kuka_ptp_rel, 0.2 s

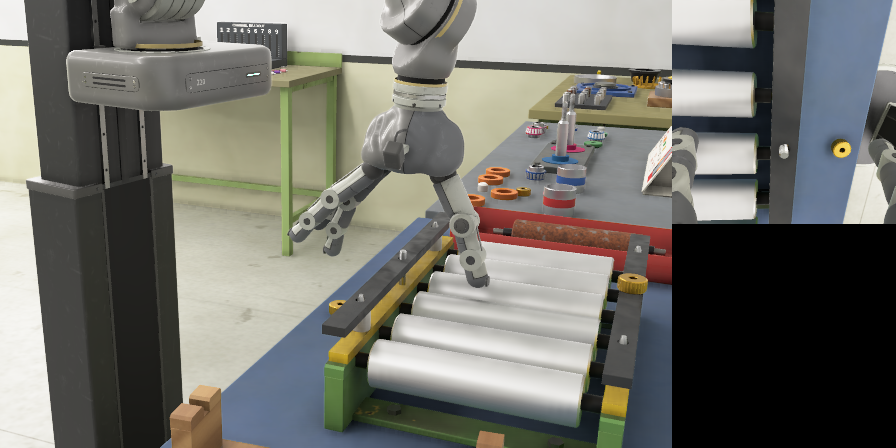R joints 2 42 -16 103 2 46 132, 570 -140 938, -6 -2 -100, -98 -18 7, 152, tips 0 -91 177, 30 123 158, 0 89 178, -30 123 159. Torso joints 858. Base. Camera 995 -951 1248, -52 81 -29, 84 54 1

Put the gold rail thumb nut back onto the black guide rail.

PTP_REL {A1 -0.26, A2 -0.85, A3 -0.34, A4 0.10, A5 -0.42, A6 0.89, A7 -0.16}
GRIP(138.6)
SET_thumb({thumb_x 0.0, thumb_y 11.9, thumb_z -0.4})
SET_middle({middle_x 0.0, middle_y -13.0, middle_z 0.4})
